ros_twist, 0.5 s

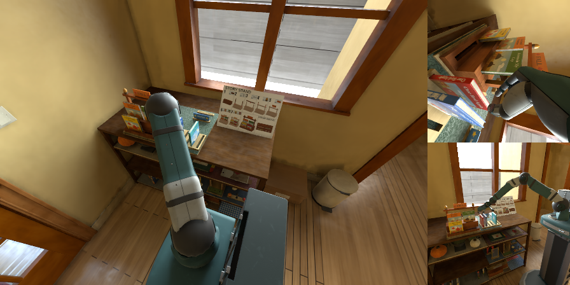R 519 -588 187, -11 -64 -76, 98 -17 0, 12, tips 15 28 124, 15 66 125, 6 43 74. Base. Head -70 47. Camera -32 98 843, 23 -64 -73, -94 -34 0

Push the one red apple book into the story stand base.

twist: {linear: {x: -0.003, y: 0.001, z: -0.045}, angular: {x: 0.00, y: 0.00, z: 0.00}}
gripper: {position: 0.011}
thumb: {thumb_x: 0.000, thumb_y: 0.000, thumb_z: 0.000}
index: {index_x: 0.000, index_y: 0.000, index_z: 0.000}
middle: {middle_x: 0.000, middle_y: 0.000, middle_z: 0.000}
cmd_vel: {linear: {x: 0.000, y: 0.000}, angular: {z: 0.000}}
head: {pan: 0.00, tilt: 0.00}
